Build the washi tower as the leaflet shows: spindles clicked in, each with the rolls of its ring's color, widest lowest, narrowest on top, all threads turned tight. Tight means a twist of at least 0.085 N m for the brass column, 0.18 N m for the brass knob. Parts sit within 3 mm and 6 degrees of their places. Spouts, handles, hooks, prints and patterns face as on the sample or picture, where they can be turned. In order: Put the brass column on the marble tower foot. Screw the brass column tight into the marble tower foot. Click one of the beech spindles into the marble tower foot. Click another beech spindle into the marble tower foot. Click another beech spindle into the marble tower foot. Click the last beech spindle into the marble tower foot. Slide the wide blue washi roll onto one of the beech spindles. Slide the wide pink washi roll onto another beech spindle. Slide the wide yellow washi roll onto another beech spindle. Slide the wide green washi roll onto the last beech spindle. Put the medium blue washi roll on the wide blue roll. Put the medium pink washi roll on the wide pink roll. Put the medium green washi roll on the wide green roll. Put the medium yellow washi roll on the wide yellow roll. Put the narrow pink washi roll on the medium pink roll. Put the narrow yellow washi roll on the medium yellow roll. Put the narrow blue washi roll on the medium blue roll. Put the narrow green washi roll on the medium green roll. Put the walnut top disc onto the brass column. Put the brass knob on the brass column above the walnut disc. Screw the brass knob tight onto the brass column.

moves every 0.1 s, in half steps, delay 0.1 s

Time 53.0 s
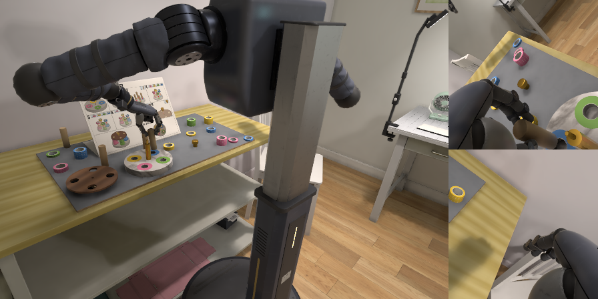C527 R567571581500600500436500577096t515488623i521606624m504606625r487607622l472604602e621567509 L434606493507599514413512453018t515469624i524436625m507436624r490457556l478458551e399540403

L497504498492500505500
L498504496491500504500
L498506496491500504500
L499510497493500503500
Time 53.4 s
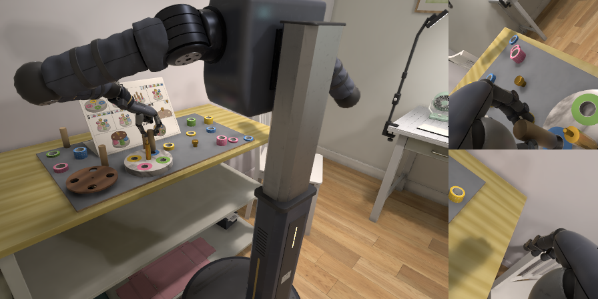C527 R567571581500600500436500577096t515488623i521606624m504606625r487607622l472604602e621567509 L433607492504600508412508452018t515469624i524435625m507436624r490457556l478458551e398540405

L500512500
L500512500
L501512498
L501514498
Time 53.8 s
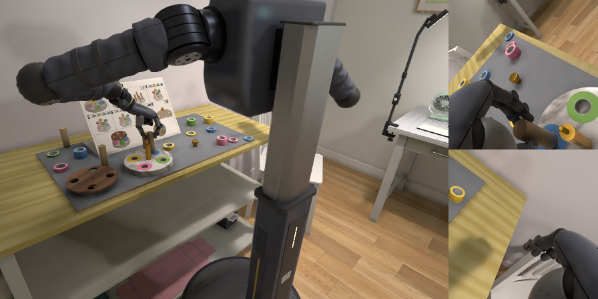C527 R567571581500600500436500577096t515488623i521606624m504606625r487607622l472604602e621567509 L433610492503600506412506452018t515469624i524435625m507436624r490457556l478458551e399541406

L500512500
hold
L500502500
hold
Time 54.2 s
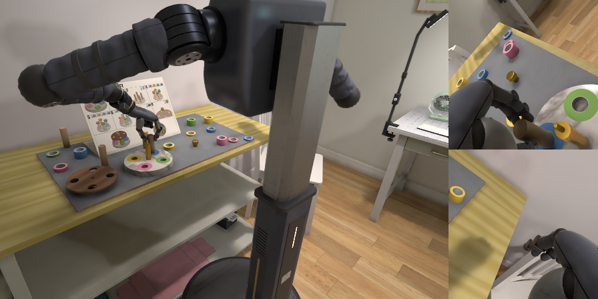C527 R567571581500600500436500577096t515488623i521606624m504606625r487607622l472604602e621567509 L433612492503600506412506452018t515469624i524435625m507436624r490457556l478458551e399542406

hold
L500502500t503486496i498508498m499506498r500500501l500500501
L500504500t504476491i498513496m499511496
L500508500t505468486i497518494m499515494
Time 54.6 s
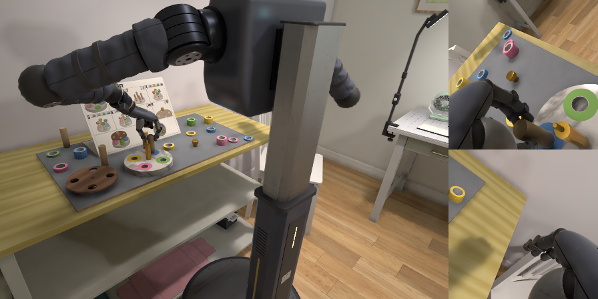C527 R567571581500600500436500577096t515488623i521606624m504606625r487607622l472604602e621567509 L433612492503600506412506452017t516468624i524435625m506436624r490457556l478458551e399542406

L500512500
L500518500
L499522497t504469486r500500499
L499526497i497519493l501500499
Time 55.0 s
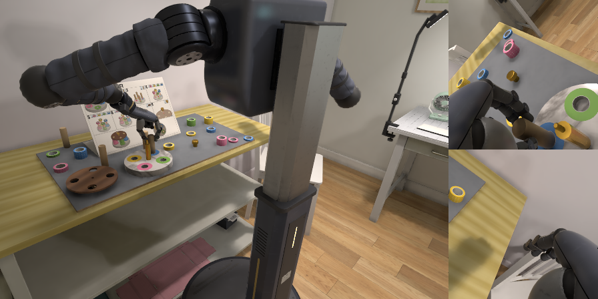C527 R567571581500600500436500577096t515488623i521606624m504606625r487607622l472604602e620567509 L433613493503600507412506452016t516467623i524435625m506436624r490457556l478458551e399543406

L498526496t503469486i497517494
L499526494
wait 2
L499514494
L499502494
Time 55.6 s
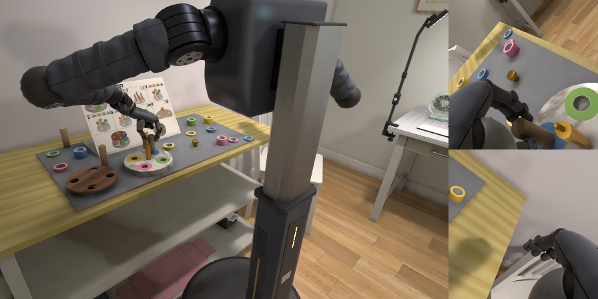C527 R567571581500600500436500577096t515488623i521606624m504606625r487607622l472604602e621567509 L433613493503600507412506452016t515466623i523435625m505436624r490457556l478458551e399543406

L499498494
L499496494
L500496496
hold
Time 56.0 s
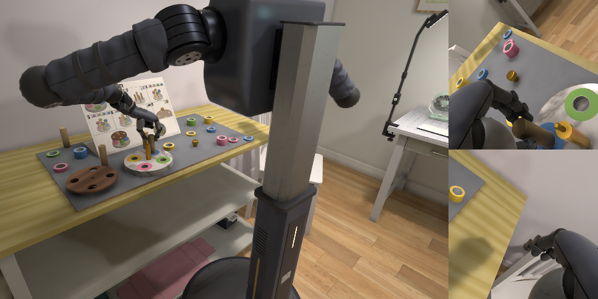C527 R567572581500600500436500577096t515488623i521606624m504606625r487607622l472604602e621567509 L433612493503600506412506452016t515466623i523435625m505436625r490457556l478458551e399542406

L499496497
hold
Lt503476491i499514496m500512495
Lt501492498i500505499m500504499
L500496496500502500500t500501500i500499500m500499500
Lt500502500i499498500m500498500
L499496497500500500500t500503500i499497500m500497500
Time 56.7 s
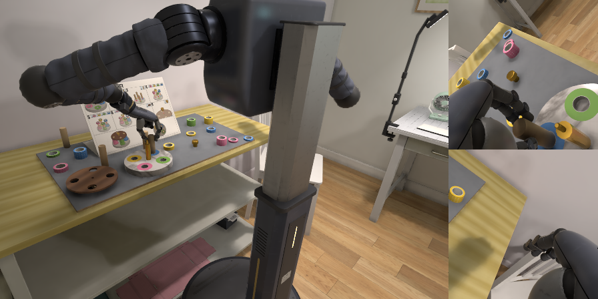C527 R567571581500600500436500577096t515488623i521606624m504606625r487607622l472604602e621567509 L433612493503600506412506453019t515468624i524433626m505434626r490457556l478458551e399542406

L499482497t500504500i499497500m500497500
L500464500t500506500i500496499m501497499r500501502l500501502
L496448507500498500500t500509500i500495500m501493499r500501504l500501503
L488446519497496501500i501497500m501495500r500503505l501502506e491476511
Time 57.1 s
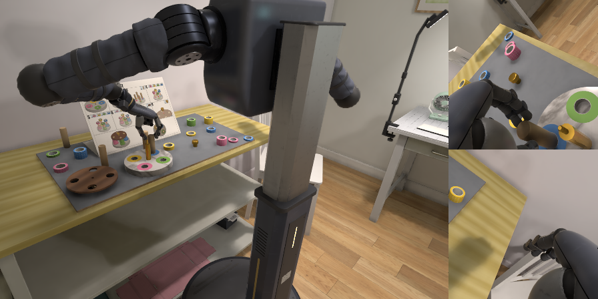C527 R567571581500600500436500577096t515488623i521606624m504606625r487607622l472604602e621567509 L433607493503600506412506452029t515473624i523429625m506430625r490458557l478459552e398540405

L477468545494492501500t500505500m500498500r500501506l500501504e492484540
L466496566492490502500m500501500
L465514568493490503500r500499503l500500502
L472520553495490504500r500500502
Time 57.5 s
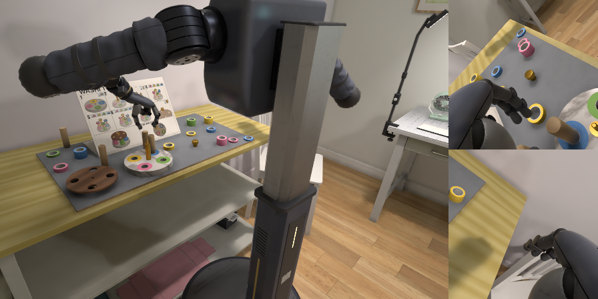C527 R567571581500600500436500577096t515488623i521606624m504606625r487607622l472604602e621567509 L427602503502600502415503447038t515479624i524426625m506426625r490460563l478460556e398539416

L483518532496494502500r500500502
L492514514499496502500l500500502
L497508505
hold
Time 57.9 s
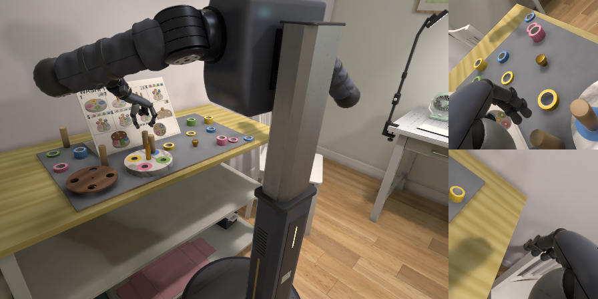C527 R567571581500600500436500577096t515488623i521606624m504606625r487607622l472604602e621567509 L424605509500600500418500443038t515479624i524426625m506427625r490460565l478460559e399541421

hold
hold
L500510500t500497501i500504500m500504500
L500520500t500497500i499502500m500502500
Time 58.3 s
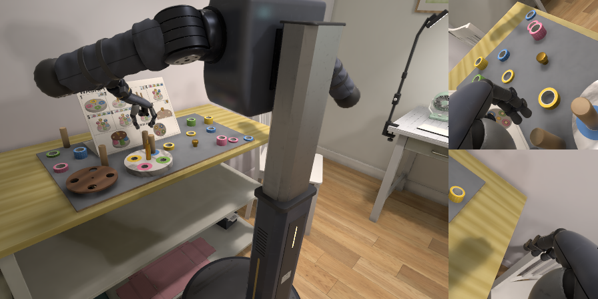C527 R567571581500600500436500577096t515488623i521606624m504606625r487607622l472604602e621567509 L424606509500600500418500443037t515479624i524427625m506427625r490459566l478460559e399541421

L500528500t500498500i500503500m500503500
L498532499t500497500i500502500
L498528499t500493499i500504499m500504499r500500498l501500498
L500522500t499500500i500501500m501500500r500500501l501501500
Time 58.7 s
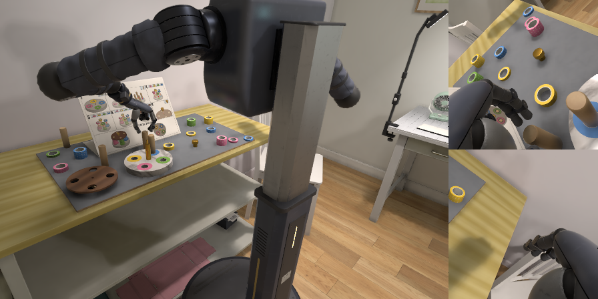C527 R567571581500600500436500577096t515488623i521606624m504606625r487607622l472604602e621567509 L423612509500600500418500443030t515475624i524430625m506430625r490459566l478460559e400544422

L500514500t500502500i500499500m500499500
L500508500t500498501i500503501m500503501
Li500505500
Lt500495500i500506500m500505500
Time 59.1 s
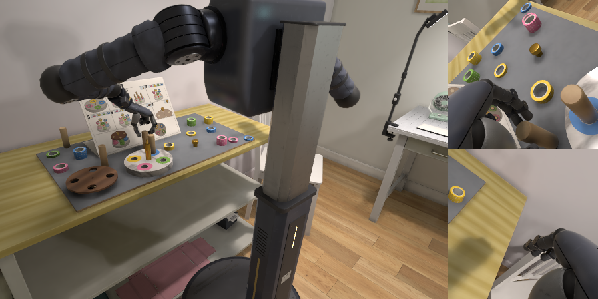C527 R567571581500600500436500577096t515488623i521606624m504606625r487607622l472604602e621567509 L423615509500600500418500443026t515473625i524433626m506432626r490460566l479461559e400545422

L500500500t500495500i500506500m500506500
Lt500499500i500501500m500506500
Lm500503500
Lt501493498i499504499m500501499r500500499
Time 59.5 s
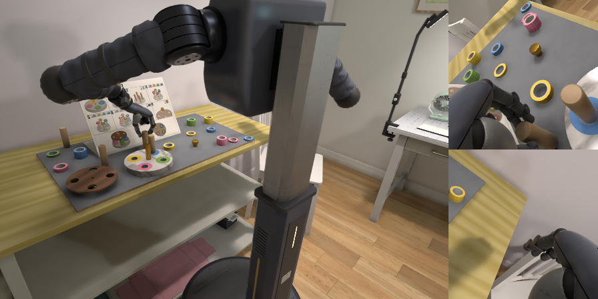C527 R567571581500600500436500577096t515488623i521606624m504606625r487607622l472604602e621567509 L423614509500600501418500443020t515472625i524436626m506438626r490460566l479461559e400545422

L500502500497502501500t501488497i499506499m500502498r500500497l500499498
Lt501489497m500503498l501500497
L500500500500500500500i499506498r500500497l501500497
Lr500500497l500500497
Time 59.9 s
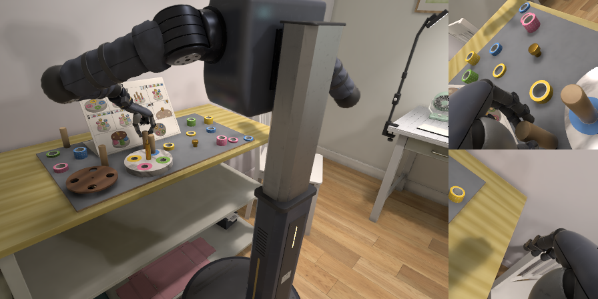C527 R567571581500600500436500577096t515488623i521606624m504606625r487607622l472604602e621567509 L423615509500600499417500444018t515470624i524436626m506437625r490460564l479461557e400545423

L499496497m500504498
L499480497r500500497l500500498
L499460494r500500497l501499498e490478489
L497452470500496500500l501499498e485470463
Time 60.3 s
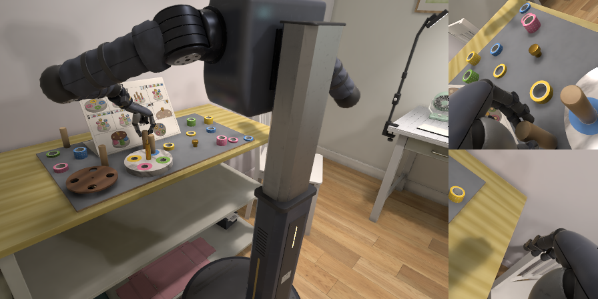C527 R567571581500600500436500577096t515488623i521606624m504606625r487607622l472604602e621567509 L423612509500600500417500444018t515470624i524437626m506437625r491460560l479461554e399543422

L491454438500494500500t500490497i499506498r499499497l500499498e484466431
L488470410500494500500t501489497i499507498e489468408
L488488398500494500500t501488497m500504499
L489502408498494499500m500505498r500499499l500499499
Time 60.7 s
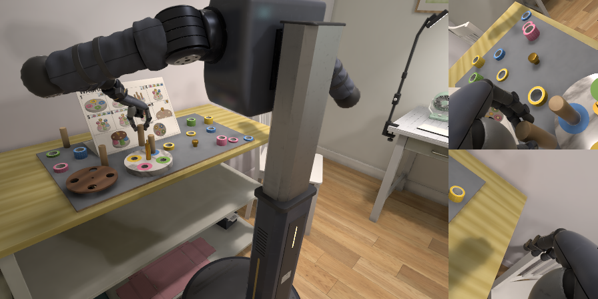C527 R567572581500600500436500577096t515488623i521606624m504606625r487607622l472604602e621567509 L421604494499600500420499440018t515470624i524437626m506437625r490459557l479460552e397536403

L491508431498496499500
L494512456r500499499l500499499
L496512476500498500500r500499499
L497508489
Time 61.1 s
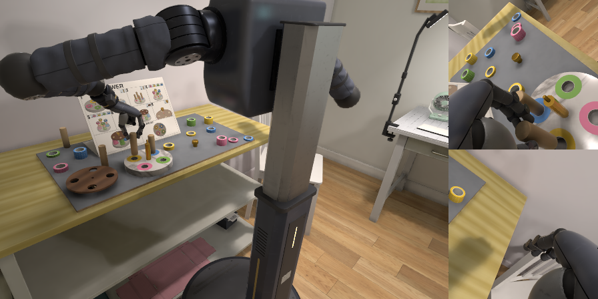C527 R567571581500600500436500577096t515488623i521606624m504606625r487607622l472604602e621567509 L420606481500600500421500438018t515470624i524437626m506437625r490458556l478458551e399534393

hold
hold
hold
L500504500499500497500
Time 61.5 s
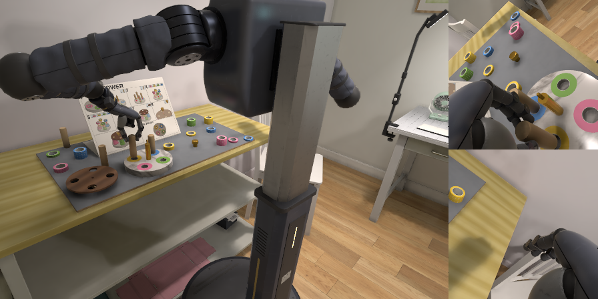C527 R567571581500600500436500577096t515488623i521606624m504606625r487607622l472604602e621567509 L420606480500600500422500438018t515470624i524437626m506437625r490458556l478458551e399534393

L500506500498500496500
L501510498
L500512500
L498514499
